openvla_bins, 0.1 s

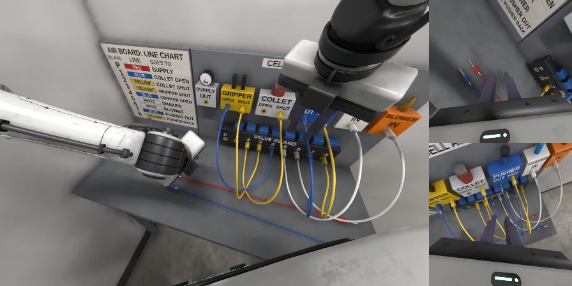R 188 -28 321, 21 41 89, 72 55 -42, 24. L -76 57 483, 3 15 99, 66 -74 10, 24. Base. Head -13 47. Camera 485, 0 -68 -73

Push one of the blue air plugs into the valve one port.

130 132 125 126 131 135 49 124 132 125 122 114 125 49 128 128 128 128 128
